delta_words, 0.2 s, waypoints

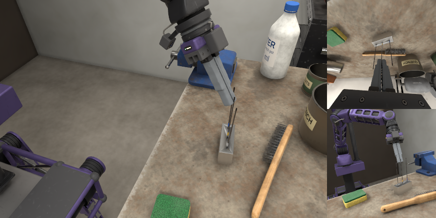R 116 330 398, 43 83 -37, 66 -1 75, 1. Camera 479, -3 66 75, 100 4 0

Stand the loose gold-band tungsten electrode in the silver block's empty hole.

R down 3 close 1
